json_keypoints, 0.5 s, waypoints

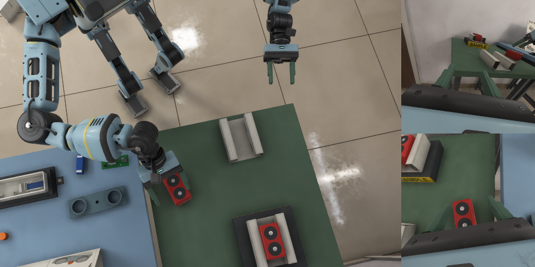R 694 -277 90, 65 -11 -75, -17 -98 0, 86. L 614 237 44, 78 -63 -8, -63 -78 -1, 60. Camera 885 -314 1227, -24 18 -95, 62 78 0
{"right": {"points": [616.0, -263.5, 180.7, 703.1, -224.8, 90.5, 684.7, -329.5, 90.4]}, "left": {"points": [521.4, 312.2, 54.0, 589.4, 206.2, 43.4, 639.4, 268.0, 44.3]}}

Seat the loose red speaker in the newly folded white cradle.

{"right": {"points": [599.4, -244.7, 178.1, 687.3, -206.1, 88.7, 668.0, -310.6, 87.7]}, "left": {"points": [521.4, 312.0, 54.0, 589.4, 206.0, 43.4, 639.4, 267.9, 44.2]}}
